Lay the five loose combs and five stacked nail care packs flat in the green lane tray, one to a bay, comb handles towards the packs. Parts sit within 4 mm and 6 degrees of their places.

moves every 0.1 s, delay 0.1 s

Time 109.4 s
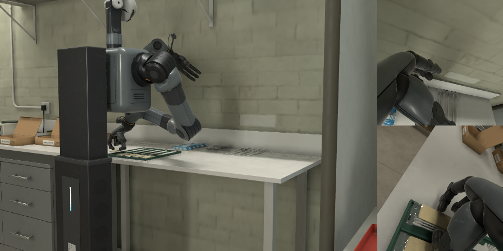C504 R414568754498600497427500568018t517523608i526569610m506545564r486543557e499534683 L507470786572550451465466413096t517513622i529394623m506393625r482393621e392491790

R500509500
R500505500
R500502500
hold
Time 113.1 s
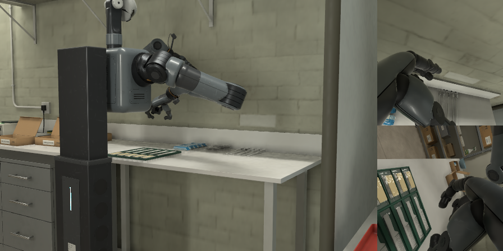C504 R466529742498587550403487519028t518516608i527577609m506544575r487540567e541502648 L507470786572550451465466413096t517513622i529394623m506393625r482393621e392491790

hold
hold
R500500500
hold
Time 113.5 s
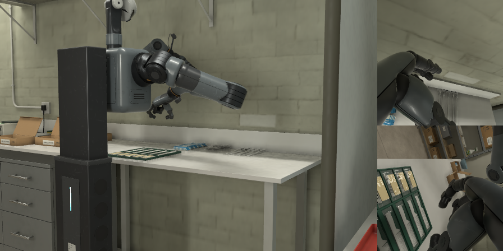C504 R467528742498587549403488519028t518516608i527577609m506544575r487540567e541501647 L507470786572550451465466413096t517513622i529394623m506393625r482393621e392491790

hold
hold
hold
hold
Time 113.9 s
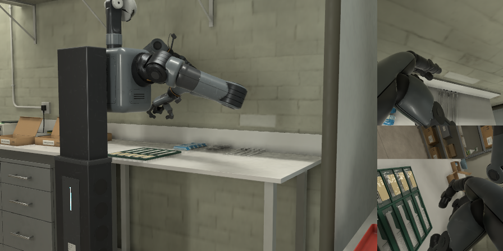C504 R467528742498587549403488519028t518516608i527577609m506544575r487540567e541501647 L507470786572550451465466413096t517513622i529394623m506393625r482393621e392491790

hold
hold
hold
hold
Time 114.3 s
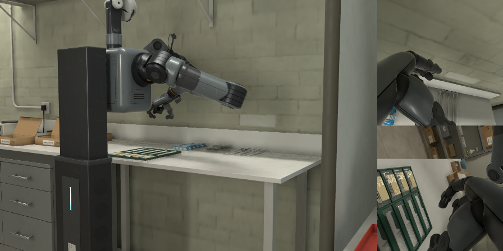C504 R467528742498587549403488519028t518516608i527577609m506544575r487540567e541501647 L507470786572550451465466413096t517513622i529394623m506393625r482393621e392491790

done
